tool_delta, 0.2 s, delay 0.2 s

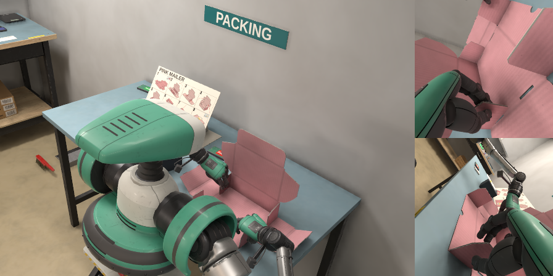R 190 999 951, 1 86 50, -68 -36 64, 28, tips 15 25 124, 24 69 125, 6 68 125, -10 40 66, -21 39 59. L 121 1015 1232, 40 89 21, -70 15 70, 0, tips 14 -41 123, 23 -53 125, 8 -52 125, -10 -43 56, -22 -42 51. Base. Camera 1911, 3 54 84, 100 -6 0

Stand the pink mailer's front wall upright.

R499500501500500500487t500507500i500492500m500492500l500500500 L503503510499502500500t505479491i499510495m496515491r500501500l500500500 B500500500
